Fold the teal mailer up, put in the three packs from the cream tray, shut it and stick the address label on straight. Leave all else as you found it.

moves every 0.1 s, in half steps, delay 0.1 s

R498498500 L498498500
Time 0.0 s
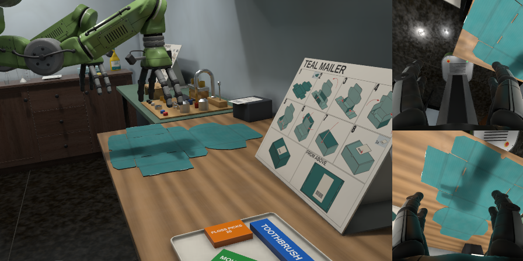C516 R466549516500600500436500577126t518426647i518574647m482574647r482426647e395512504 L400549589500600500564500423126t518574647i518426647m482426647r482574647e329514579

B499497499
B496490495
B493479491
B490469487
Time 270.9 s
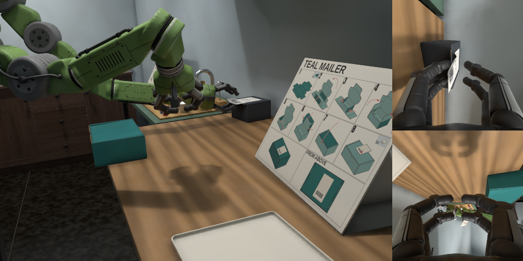C516 R484548482507573568400509500013t519486630i518514630m482514630r482486630e406520457 L527569602589519542517402509022t518519646i518481647m482477647r482519646e398533564

Lm500500499
hold
Lm500503500
L494504500m500504500
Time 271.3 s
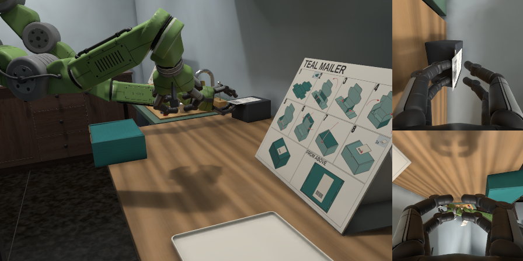C516 R483548482507573568400509500013t519486630i518514630m482514630r482486630e406520457 L525571602588520542518402509022t518519646i518481647m482477646r482519646e397534564

hold
hold
hold
hold
hold
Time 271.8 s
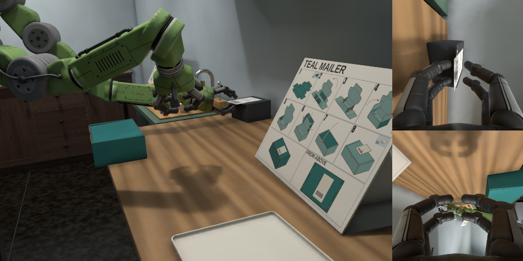C516 R483548482507573568400509500013t519486630i518514630m482514630r482486630e406520457 L525572602588521542519402509022t518519646i518481647m482481646r482519646e397534564

hold
L498498498t500496500i500505500m500504500r500496500
L500500496
L500500494t500496500i500505500r500496500
L500498494500498500500t500496500i500505500m500504500r500496500
Lt500496500i500505500m500504500r500496500
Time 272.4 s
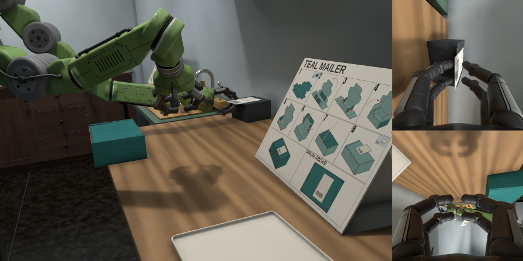C516 R484548482506573568400509500013t519486630i518514630m482514630r482486630e406520457 L526572601588521542519402509014t518515646i518485647m482484646r482516646e398533564

Lt500496500i500505500r500496500
L498498500t500496500i500505500m500504500r500496500
Lt500496500i500505500m500504500r500496500
Lt500496500i500505500m500504500r500495500
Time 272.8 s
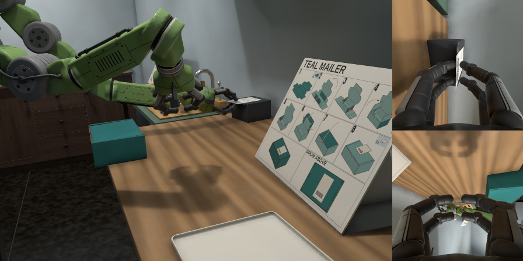C516 R484548482507573568400509500013t519486630i518514630m482514630r482486630e406520457 L526572600588521543519402509003t518510646i518491647m482489646r482511646e398533563

Lt500496500i500504500m500504500r500495500
Lt500501500m500504500r500495500
L498494500i500502500m500504501r500499500
L496484498t500490495i500515492m500512494r500487493
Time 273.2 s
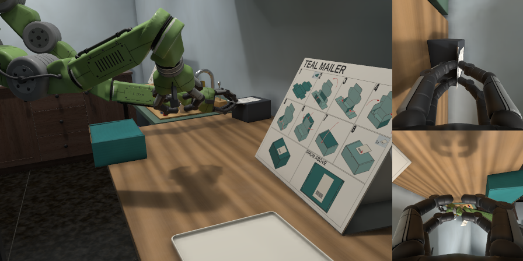C516 R483548482507573568400509500013t519486630i518514630m482514630r482486630e406520457 L526572600588521543519402509000t518508647i518493647m482492646r482507647e398533563

L494472498t500479489i500528483m500525484r500473483
L492468498t500473484i500536473m500534474r500464474
L490464497t500475485i500535474m500533476r500466476
L486456495m500532477
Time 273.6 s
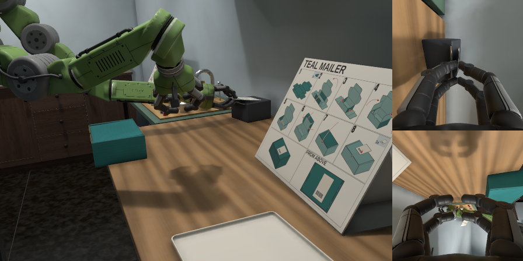C516 R484548482506573568400509500013t519486630i518514630m482514630r482486630e406520457 L525567600588521543519402509000t518505646i518495646m482495645r482505645e395535563

L484454495
L488472497r500467477
L494490498
hold
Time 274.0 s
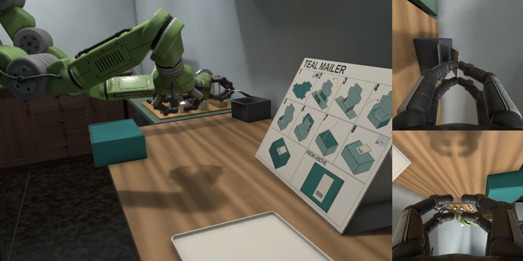C516 R483548482507573568400509500013t519486630i518514630m482514630r482486630e406520457 L523560599588521543519402509000t518505645i518495646m482495645r482505645e392537562

hold
hold
hold
hold
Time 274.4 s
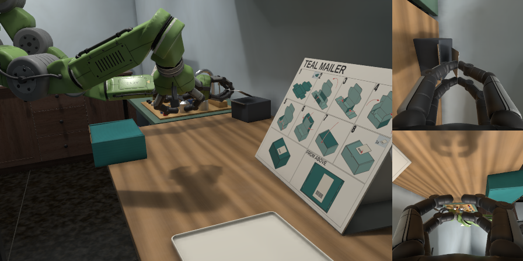C516 R484548482506573568400509500013t519486630i518514630m482514630r482486630e406520457 L523560599588521543519402509000t518505645i518495646m482495645r482505645e391537562

L498504500
hold
hold
hold
